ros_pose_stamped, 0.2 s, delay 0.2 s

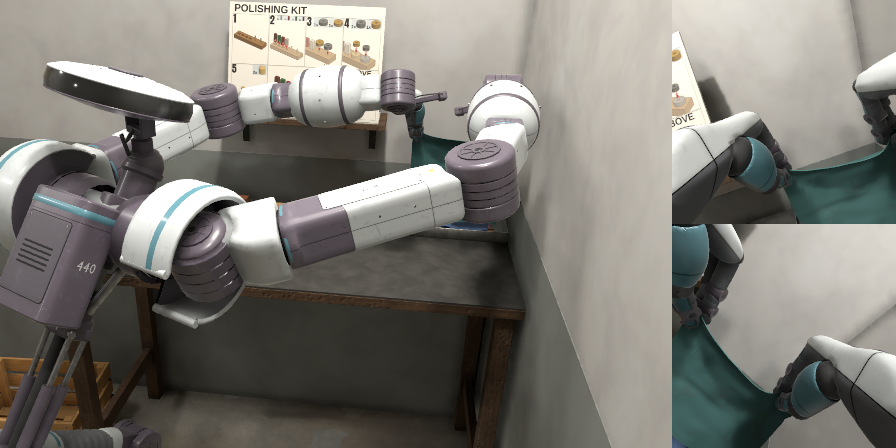R 1001 -388 1093, 42 -1 -91, 81 45 37, 0, tips 20 49 154, 32 62 155, 6 62 155. L 925 -216 1093, 43 -4 -90, -80 -47 -36, 0, tips 19 -48 154, 26 -65 155, 6 -62 153. Base. Camera -582 -866 1582, 78 46 -43, 52 -85 3
right_pose: {position: {x: 1.0006, y: -0.3881, z: 1.0933}, orientation: {x: 0.512, y: 0.832, z: 0.107, w: 0.187}}
right_gripper: {position: 0.0000}
right_thumb: {thumb_x: 0.0202, thumb_y: 0.0488, thumb_z: 0.1536}
right_index: {index_x: 0.0319, index_y: 0.0620, index_z: 0.1548}
right_middle: {middle_x: 0.0064, middle_y: 0.0616, middle_z: 0.1549}
left_pose: {position: {x: 0.9253, y: -0.2161, z: 1.0934}, orientation: {x: -0.835, y: 0.503, z: -0.201, w: 0.096}}
left_gripper: {position: 0.0000}
left_thumb: {thumb_x: 0.0190, thumb_y: -0.0482, thumb_z: 0.1540}
left_index: {index_x: 0.0264, index_y: -0.0646, index_z: 0.1552}
left_middle: {middle_x: 0.0064, middle_y: -0.0617, middle_z: 0.1533}
base: {forward: 0.0000, left: 0.0000, turn_left: 0.000}

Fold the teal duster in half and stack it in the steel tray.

right_pose: {position: {x: 1.0006, y: -0.3881, z: 1.0902}, orientation: {x: 0.512, y: 0.832, z: 0.107, w: 0.187}}
right_thumb: {thumb_x: 0.0238, thumb_y: 0.0724, thumb_z: 0.1453}
right_index: {index_x: 0.0289, index_y: 0.0462, index_z: 0.1483}
right_middle: {middle_x: 0.0065, middle_y: 0.0544, middle_z: 0.1512}
left_pose: {position: {x: 0.9261, y: -0.2167, z: 1.0913}, orientation: {x: -0.835, y: 0.503, z: -0.201, w: 0.096}}
left_gripper: {position: 0.0003}
left_thumb: {thumb_x: 0.0242, thumb_y: -0.0735, thumb_z: 0.1444}
left_index: {index_x: 0.0283, index_y: -0.0465, index_z: 0.1475}
left_middle: {middle_x: 0.0067, middle_y: -0.0570, middle_z: 0.1507}
base: {forward: -0.0001, left: -0.0001, turn_left: 0.000}
